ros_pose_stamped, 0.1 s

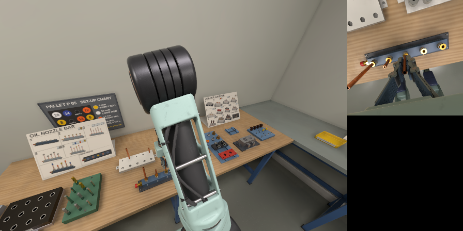R 396 -5 123, 1 1 -100, 0 -100 -1, 9. Base. Camera 2 102 740, 77 -31 -55, -37 -93 0
pose: {position: {x: 0.3961, y: -0.0051, z: 0.1226}, orientation: {x: -1.000, y: -0.002, z: -0.003, w: 0.003}}
gripper: {position: 0.0085}
base: {forward: 0.0000, left: 0.0000, turn_left: 0.000}

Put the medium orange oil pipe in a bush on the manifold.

pose: {position: {x: 0.3932, y: -0.0057, z: 0.1212}, orientation: {x: -1.000, y: -0.001, z: -0.001, w: 0.001}}
gripper: {position: 0.0000}
base: {forward: -0.0001, left: -0.0001, turn_left: 0.000}
